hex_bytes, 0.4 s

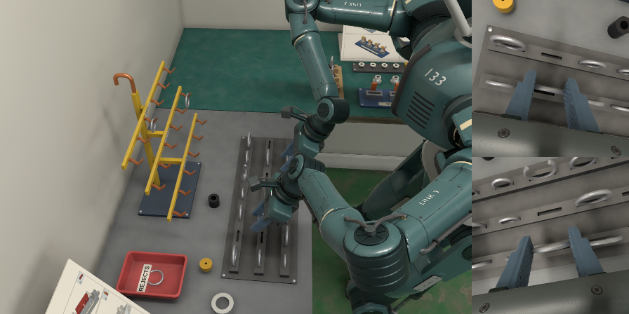R 101 882 836, -50 87 4, 11 2 99, 41. L 18 879 644, -50 87 6, 11 -1 99, 33. Base. Camera 969, -3 72 70, 100 4 0

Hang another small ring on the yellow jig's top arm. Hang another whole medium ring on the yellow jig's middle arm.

BDD7CC777800800800AD8C167D5689800800800C0C800800800
